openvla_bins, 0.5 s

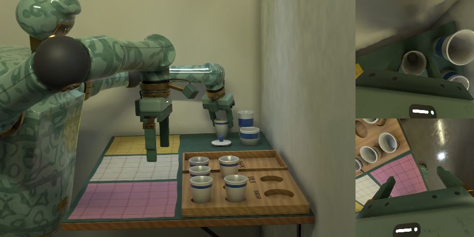R -43 68 1133, 4 98 21, -20 21 -96, 110. L 170 19 1893, 23 85 48, 83 8 -55, 56. Base. Camera 467, -4 -98 -21

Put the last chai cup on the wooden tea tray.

128 128 128 128 128 128 255 128 128 128 128 128 128 118 128 128 128
